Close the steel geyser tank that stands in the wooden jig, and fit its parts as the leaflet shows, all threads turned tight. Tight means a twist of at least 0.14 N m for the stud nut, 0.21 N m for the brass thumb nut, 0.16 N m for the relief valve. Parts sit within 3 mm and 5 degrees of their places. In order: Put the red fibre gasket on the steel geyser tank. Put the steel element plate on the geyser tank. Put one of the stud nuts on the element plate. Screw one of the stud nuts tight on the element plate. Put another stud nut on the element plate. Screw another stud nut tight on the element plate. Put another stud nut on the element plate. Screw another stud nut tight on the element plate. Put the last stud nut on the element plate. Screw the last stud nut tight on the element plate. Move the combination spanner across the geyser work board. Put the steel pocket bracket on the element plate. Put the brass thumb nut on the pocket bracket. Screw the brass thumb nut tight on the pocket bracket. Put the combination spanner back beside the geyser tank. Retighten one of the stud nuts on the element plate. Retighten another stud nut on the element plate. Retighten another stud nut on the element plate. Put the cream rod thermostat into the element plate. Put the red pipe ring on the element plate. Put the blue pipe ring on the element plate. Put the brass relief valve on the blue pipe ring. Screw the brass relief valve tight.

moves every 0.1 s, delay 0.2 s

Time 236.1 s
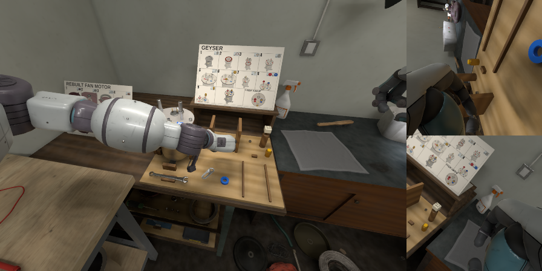C540 R619553331500600500498500600011t524536633i526580636m509554593e670529206 L520621374500567575400499501000t525457633i528431636m509445580e387541325 E511540

L500526499e501520499
L500514500t501494498i501508495m500499499e502509500
Le501503500
hold
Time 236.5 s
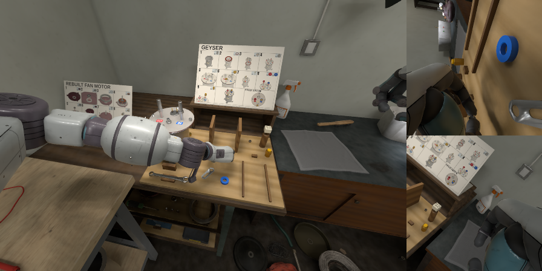C540 R619553331500600500498500600011t524536633i526580636m509554593e670529206 L520635374500567575400499501000t525457633i528431636m509444579e389553325 E511540

hold
L500501500
L500503500
L500504500
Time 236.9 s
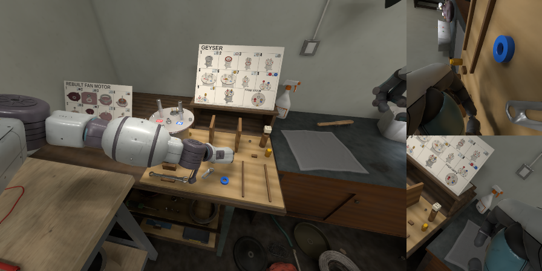C540 R619553331500600500498500600011t524536633i526580636m509554593e670529206 L520635374500566575400499501000t525457634i528431635m509444579e388554325 E511540

L500505500
L500506500
L500506500501500499500
L500505500
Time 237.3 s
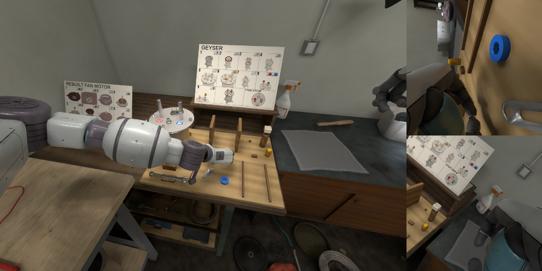C540 R619553331500600500498500600011t524536633i526580636m509554593e670529206 L520637374500567575400499501000t525457634i528431635m509444579e389555325 E511540

L500506500
L500506500
L500506500
L500505500
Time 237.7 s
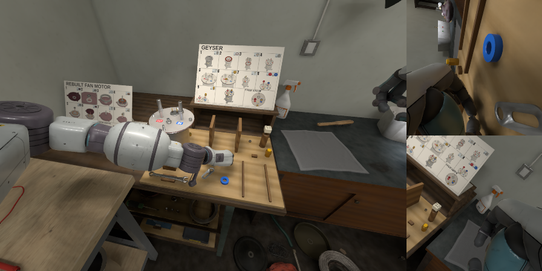C540 R619553331500600500498500600011t524536633i526580636m509554593e670529206 L520639374501566575400500501000t525457634i528431635m509444579e389557325 E511540

L500500500
hold
hold
hold
